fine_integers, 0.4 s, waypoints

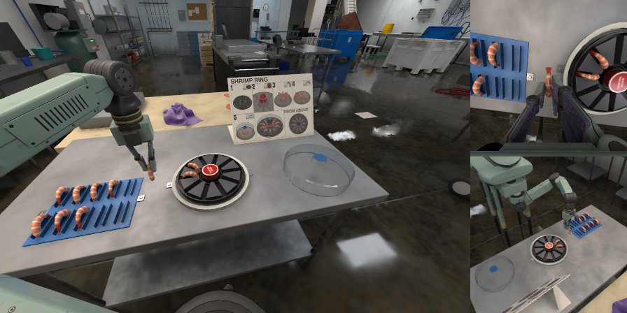R 669 159 973, 0 1 -100, 15 -99 -1, 12. Base. Camera 240 -18 1313, 76 -17 -63, -21 -98 0
66906,15856,97322,-31255,-2320,-15,1203,0,0,0

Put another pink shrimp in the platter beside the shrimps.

74344,1836,96633,-31088,-4504,-56,698,2,-1,0
